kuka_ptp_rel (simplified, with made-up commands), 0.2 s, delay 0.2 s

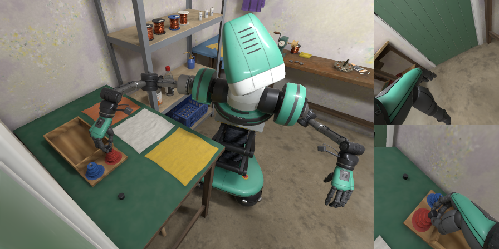R joints 64 85 -23 98 78 -74 17, 575 -483 871, 0 0 -100, 99 -13 0, 4, tips 16 39 122, 27 66 126, 5 50 122, -10 43 56, -22 42 51. L joints -27 19 63 138 68 -76 -20, 311 459 685, 0 0 -100, -100 0 0, 96, tips 15 12 123, 21 -106 124, 4 -106 125, -13 -107 122, -28 -104 102. Torso joints 76. Base. Camera 930 43 1488, -67 -29 -68, -38 92 -1

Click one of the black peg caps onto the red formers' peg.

R: PTP_REL {A1 -0.32, A2 0.42, A3 -0.09, A4 0.18, A5 0.28, A6 0.45, A7 0.09}
R: GRIP(0.0)
